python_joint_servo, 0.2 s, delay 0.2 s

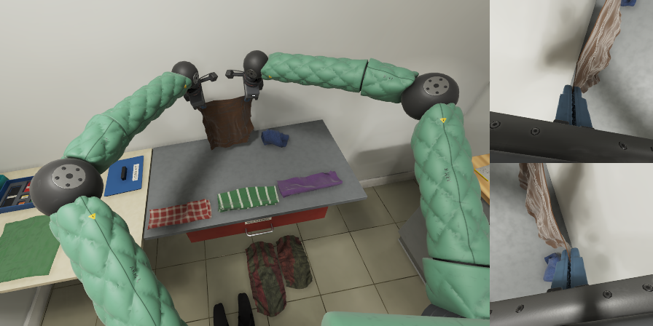R joints 119 23 -114 76 -78 64 -30, 1001 -66 1040, 45 9 -89, 89 -18 43, 2. L joints 124 23 -125 71 -62 57 -56, 1024 115 1040, 41 -18 -89, -90 5 -42, 2. Torso joints 462. Base. Camera 145 148 1645, 64 -13 -75, -28 -96 -7
right.servo_j([2.085, 0.398, -1.992, 1.318, -1.367, 1.122, -0.530])
right.gripper.move(0.002)
left.servo_j([2.156, 0.402, -2.176, 1.248, -1.079, 0.992, -0.975])
left.gripper.move(0.002)
torso.move(0.462)
base.move(0.000, 0.000, 0.000)

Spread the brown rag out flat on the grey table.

right.servo_j([2.073, 0.385, -2.017, 1.299, -1.434, 1.059, -0.505])
right.gripper.move(0.000)
left.servo_j([2.136, 0.387, -2.187, 1.228, -1.134, 0.910, -0.949])
left.gripper.move(0.000)
